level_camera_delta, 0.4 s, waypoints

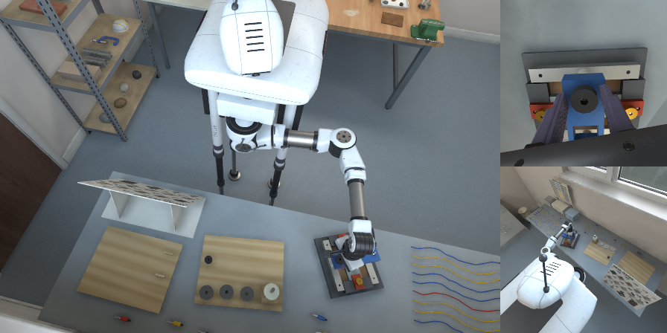R 370 1145 244, -1 100 -1, -36 1 93, 40. Base. Camera 1284, 3 87 49, 100 -3 0

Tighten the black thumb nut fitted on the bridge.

R500500500501388500500 B500500500
